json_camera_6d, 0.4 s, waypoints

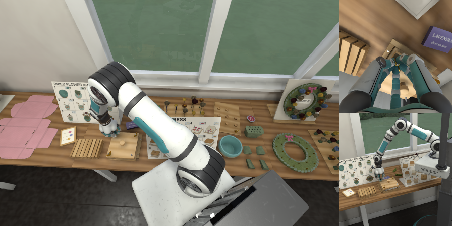R -361 134 963, 0 57 82, 92 32 -23, 7, tips 0 -9 146, 14 -5 146, 9 12 146, -4 9 147, -8 -2 147. Base. Camera 943, 0 -58 -82
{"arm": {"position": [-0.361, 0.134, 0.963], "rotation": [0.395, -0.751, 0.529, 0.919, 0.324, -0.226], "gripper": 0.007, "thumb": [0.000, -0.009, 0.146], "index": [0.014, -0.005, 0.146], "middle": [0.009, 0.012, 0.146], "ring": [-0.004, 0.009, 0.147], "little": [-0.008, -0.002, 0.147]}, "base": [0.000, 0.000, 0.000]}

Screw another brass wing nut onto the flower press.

{"arm": {"position": [-0.361, 0.133, 0.963], "rotation": [0.393, -0.751, 0.530, 0.920, 0.325, -0.221], "gripper": 0.009, "thumb": [0.000, -0.010, 0.146], "index": [0.015, -0.005, 0.146], "middle": [0.009, 0.013, 0.147], "ring": [-0.004, 0.010, 0.147], "little": [-0.009, -0.002, 0.147]}, "base": [0.000, 0.000, 0.000]}
